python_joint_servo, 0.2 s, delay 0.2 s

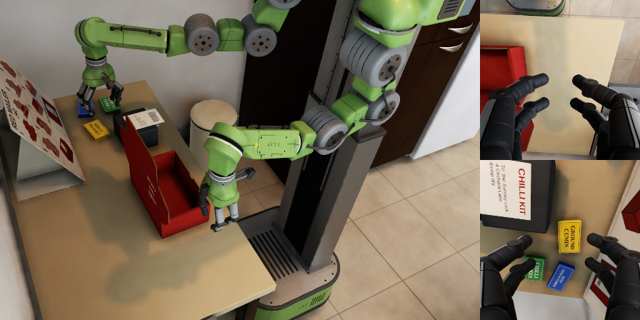R joints 17 17 62 20 42 -122 14, 590 -354 124, -1 0 -100, 98 20 -1, 70, tips 19 -43 146, 18 43 147, -18 43 146, -18 -43 147. L joints 6 -25 91 46 62 -148 -34, 477 228 174, 0 -3 -100, -2 100 -3, 30, tips 18 23 146, 18 -23 147, -18 -22 146, -18 23 147. Torso joints 783. Base. Camera 843 825 1062, -40 -59 -70, -87 47 11
right.servo_j([0.294, 0.297, 1.074, 0.348, 0.736, -2.132, 0.240])
right.gripper.move(0.070)
right.move_thumb(0.019, -0.043, 0.146)
right.move_index(0.018, 0.043, 0.147)
right.move_middle(-0.018, 0.043, 0.146)
right.move_ring(-0.018, -0.043, 0.147)
left.servo_j([0.107, -0.429, 1.592, 0.804, 1.091, -2.588, -0.589])
left.gripper.move(0.030)
left.move_thumb(0.018, 0.023, 0.146)
left.move_index(0.018, -0.023, 0.147)
left.move_middle(-0.018, -0.022, 0.146)
left.move_ring(-0.018, 0.023, 0.147)
torso.move(0.783)
base.move(0.000, 0.000, 0.000)

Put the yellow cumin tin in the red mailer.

right.servo_j([0.289, 0.264, 1.114, 0.358, 0.743, -2.149, 0.255])
right.gripper.move(0.071)
right.move_thumb(0.018, -0.043, 0.146)
left.servo_j([0.121, -0.451, 1.602, 0.820, 1.098, -2.591, -0.598])
left.move_ring(-0.018, 0.023, 0.146)
base.move(0.030, -0.034, 0.000)
